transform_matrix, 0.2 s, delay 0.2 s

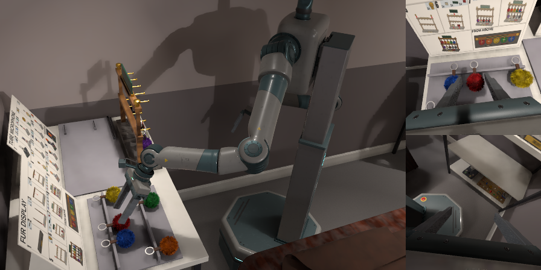R 260 -65 742, 24 54 -80, 96 -22 14, 128. L 408 828 870, 32 39 -86, 77 -64 0, 68. Base. Camera -236 1556 1828, 35 -76 -54, -90 -44 5
right matrix: 0.101 0.965 0.243 0.260 0.809 -0.222 0.545 -0.065 0.580 0.141 -0.803 0.742; gripper: 0.128
left matrix: 0.550 0.771 0.322 0.408 0.666 -0.637 0.388 0.828 0.505 0.001 -0.863 0.870; gripper: 0.068
base: 0.000 0.000 0.000

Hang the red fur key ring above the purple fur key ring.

right matrix: 0.101 0.965 0.243 0.260 0.808 -0.222 0.545 -0.065 0.580 0.142 -0.802 0.742
left matrix: 0.577 0.748 0.328 0.411 0.648 -0.664 0.373 0.826 0.497 -0.002 -0.868 0.853
